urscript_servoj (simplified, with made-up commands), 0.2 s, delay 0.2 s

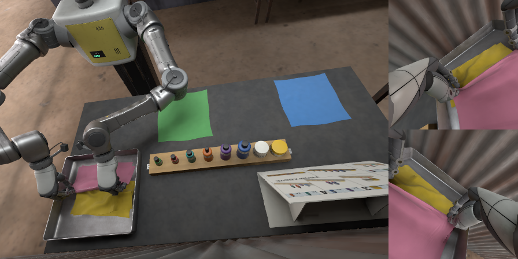R joints 85 42 -76 69 -114 62 -128, 785 -103 54, 0 0 -100, 100 0 0, 0, tips 18 47 133, 25 56 135, 7 57 135, -12 52 132. L joints 70 35 -61 87 44 -78 64, 786 92 54, 0 0 -100, -100 0 0, 0, tips 17 -42 133, 26 -57 135, 6 -57 135, -11 -51 131. Torso joints 632. Base. Camera 989 464 759, -50 -7 -86, 7 99 -12
right: servoj([1.4854, 0.7264, -1.3271, 1.1990, -1.9969, 1.0853, -2.2416])
right: rq_move(255)
right: set_thumb([0.018, 0.047, 0.133])
right: set_index([0.025, 0.056, 0.135])
right: set_middle([0.007, 0.057, 0.135])
right: set_ring([-0.012, 0.052, 0.132])
left: servoj([1.2202, 0.6183, -1.0596, 1.5270, 0.7695, -1.3626, 1.1171])
left: rq_move(255)
left: set_thumb([0.017, -0.042, 0.133])
left: set_index([0.026, -0.057, 0.135])
left: set_middle([0.006, -0.057, 0.135])
left: set_ring([-0.011, -0.051, 0.131])
set_torso([0.632])
set_base([0.000, 0.000, 0.0000])

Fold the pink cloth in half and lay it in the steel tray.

right: servoj([1.4648, 0.6849, -1.3290, 1.1106, -2.0013, 1.0414, -2.2833])
right: rq_move(254)
right: set_thumb([0.019, 0.059, 0.128])
right: set_index([0.023, 0.047, 0.131])
right: set_middle([0.006, 0.052, 0.132])
left: servoj([1.2159, 0.5835, -1.0725, 1.4389, 0.7524, -1.3061, 1.0891])
left: set_thumb([0.018, -0.056, 0.128])
left: set_index([0.023, -0.047, 0.131])
left: set_middle([0.006, -0.051, 0.132])
left: set_ring([-0.011, -0.052, 0.131])
